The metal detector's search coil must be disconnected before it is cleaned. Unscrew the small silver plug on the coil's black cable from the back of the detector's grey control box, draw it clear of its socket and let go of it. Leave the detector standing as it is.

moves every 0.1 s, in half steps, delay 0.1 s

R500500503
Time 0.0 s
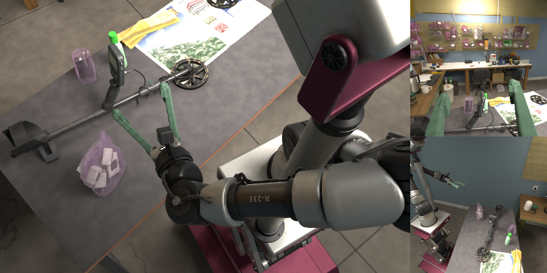C562 R467656356456514589587480546096e567603292

R505494487500502507500
R521484463498508518500
R538472436496512532500
R552464417494516543500
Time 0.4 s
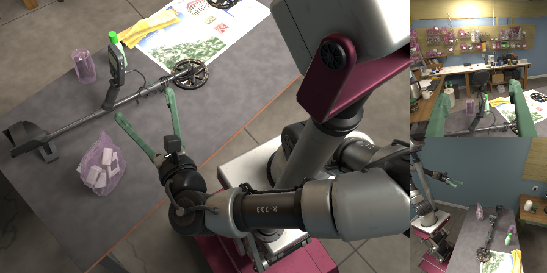C562 R472652347459509591591492542096e573607288

R556460406491516553500
R558462405488516555500
R561464406486514554500
R562466405486512554500
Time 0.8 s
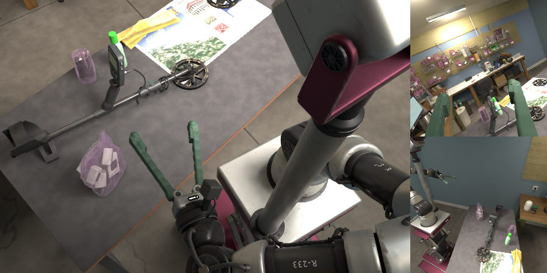C562 R483645329466503594591527532096e582615280

R565470405485508555500
R568474405484506553500
R573476409484504553500
R576480414484500553500
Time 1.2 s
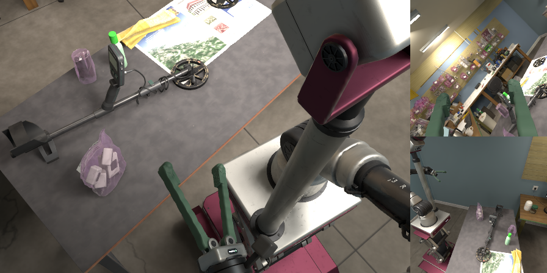C562 R500638304470501595570568522096e598630272

R583484420483498552500
R591484428484496550500
R598484438483494552500
R606486449478492552500
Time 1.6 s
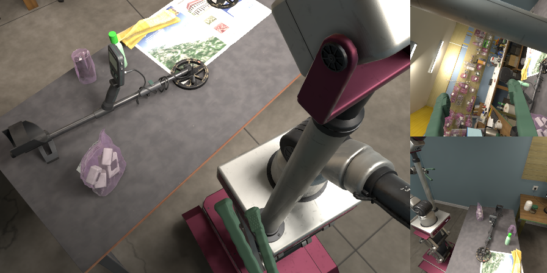C562 R519635287465501594539591513096e613642272

R613484469474492553500
R617482489469494554500
R612480514464496553500
R609478536458498552500
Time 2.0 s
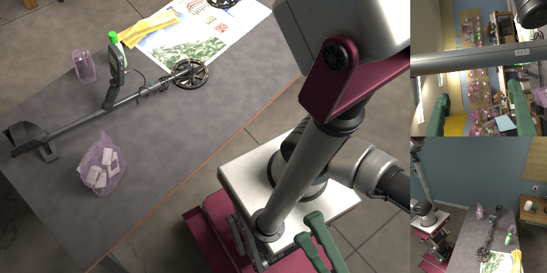C562 R544632283458507591500600492096e630652281

R597476561449504549500
R586478584438508544500
R568486599432510538500
R551492611425514533500
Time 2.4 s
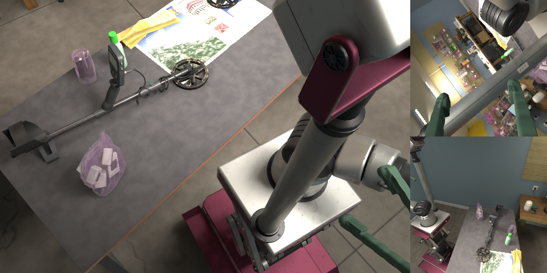C562 R562629296455527585471585457096e640655291

R530498616422518525500
R511506617421520519500
R492514613420524515500
R475520611419530511500
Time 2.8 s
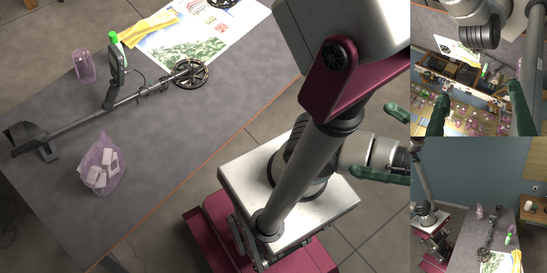C562 R568631322456568559449535422096e646648307

R455524606423534505500
R439526602431538502500
R430528596442540497500
R423532591451540493500
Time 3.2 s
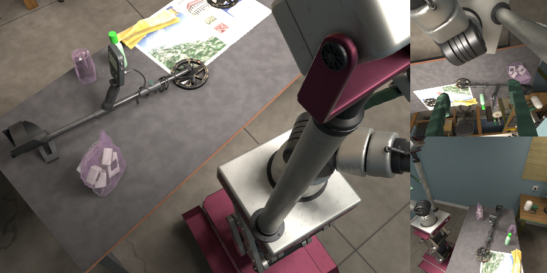C562 R559636341465589529431496428096e641636310

R420536591457542491500e429424494
R420540591463542489500e425426501
R421542590468540489500
R423546589470540489500
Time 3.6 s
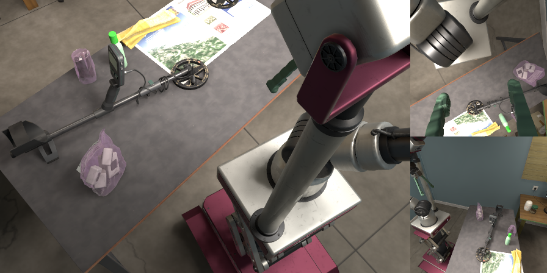C562 R541646361479598505410483459096e616608316

R425552587472540488500
R426556586472540488500
R425558585470540489500
R424562583470540489500
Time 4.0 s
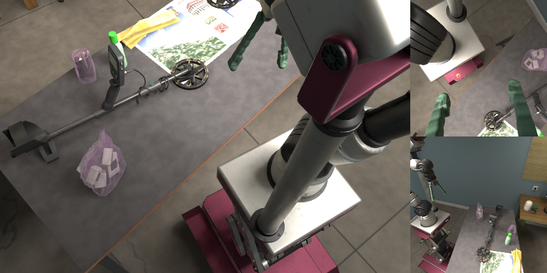C562 R526658379487598487401486491096e589591330

R423564581470538489500
R425564577471536491500
R428568571474534491500
R426572569475534493500
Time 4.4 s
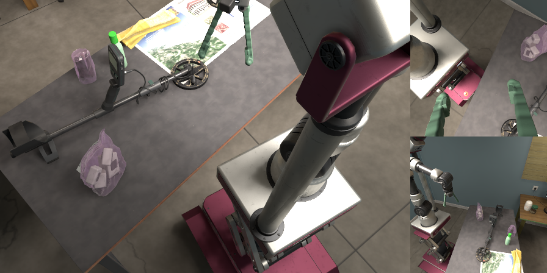C562 R510672395490594468402496520096e560587353

R429572565475532496500
R431574561473532497500
R434574556474530501500
R441572549475528506500
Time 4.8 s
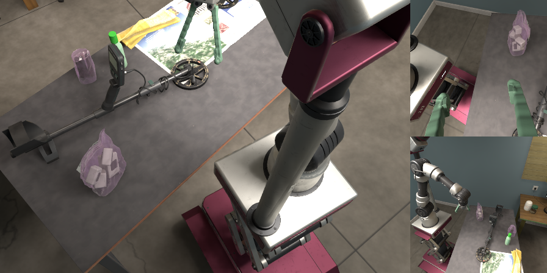C562 R492689412484586452409506541096e540592373

R447570540475526513500
R455562530475526517500
R446566545475526523500e433594631
R432576570471528528500
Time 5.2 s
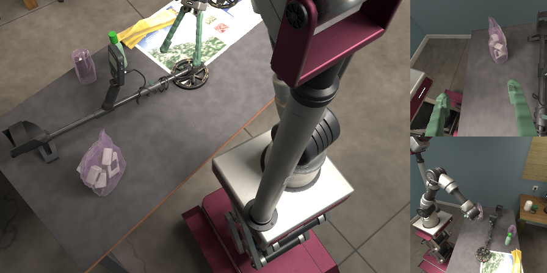C562 R480704422465572440417507556096e528605394

R427578581468528535500
R431572578466530541500
R435562568463534548500
R438556561462538554500
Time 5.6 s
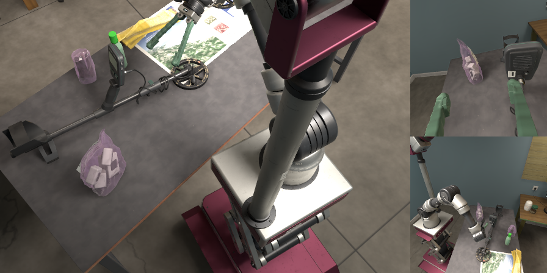C562 R463720439436541435430502571096e526629421

R442554560464538550500
R455544554470532541500
R476522529481522525500
R495506506
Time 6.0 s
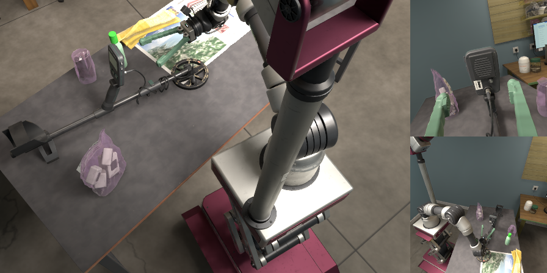C562 R454729450417508445445501583096e529650435

R502502499500504503500
hold
hold
hold
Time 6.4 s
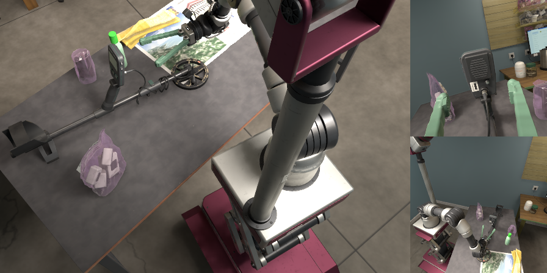C562 R453730450415505447447501585096e530654437

R502496496
R504496495
hold
R503498493
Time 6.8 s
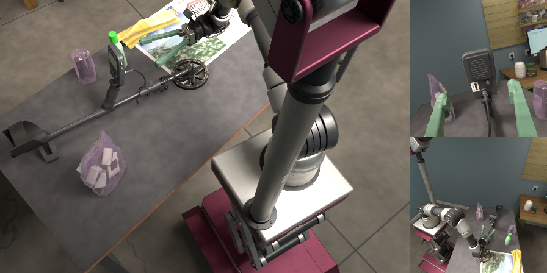C562 R454729450415505448448500585096e531653437

hold
hold
R488512494493500500500
R475528488484500499500
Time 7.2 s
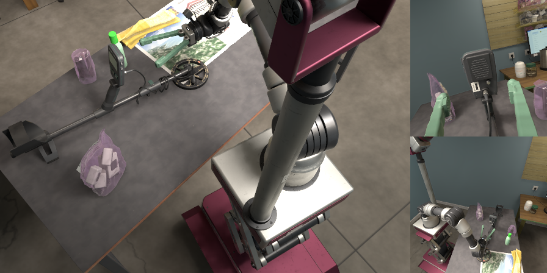C562 R453730449415504447448502585096e530655438

R463538482463500489500e466590514
R459540480442500480500e461598510
R461534479425498470500
R467524481417496463500
